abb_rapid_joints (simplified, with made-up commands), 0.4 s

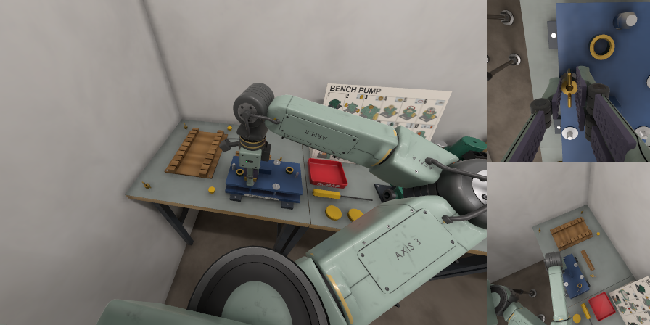R joints 62 102 -69 133 -66 96 -14, 543 43 107, 0 0 -100, 100 -1 0, 15. Torso joints 590. Base. Camera 234 13 519, 66 11 -74, 16 -99 0
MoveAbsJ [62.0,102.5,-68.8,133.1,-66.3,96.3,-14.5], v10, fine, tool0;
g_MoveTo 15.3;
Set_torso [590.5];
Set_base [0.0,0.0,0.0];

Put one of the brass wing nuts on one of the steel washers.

MoveAbsJ [63.1,105.0,-70.4,133.4,-65.7,93.2,0.4], v30, fine, tool0;
g_MoveTo 7.6;
Set_base [0.1,0.0,0.0];
